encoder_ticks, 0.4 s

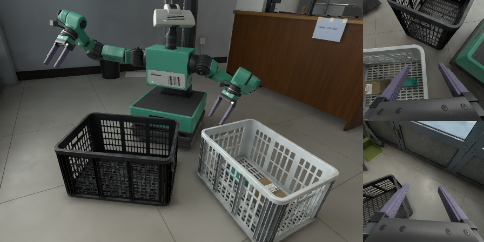R joints 94 83 -53 95 -107 93 25, 481 -414 526, 64 -22 -74, -34 -94 -1, 80. L joints -39 47 62 121 -89 99 -48, 311 328 313, 33 -35 -87, -72 -69 0, 80. Torso joints 79. Camera 1254 403 790, -85 -22 -47, -28 96 5
3120,2993,1448,3130,832,3111,2335,80,1610,2579,2750,3429,1031,3171,1506,80,79

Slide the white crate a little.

3119,2993,1447,3131,832,3110,2335,80,1589,2534,2709,3422,987,3127,1454,80,79
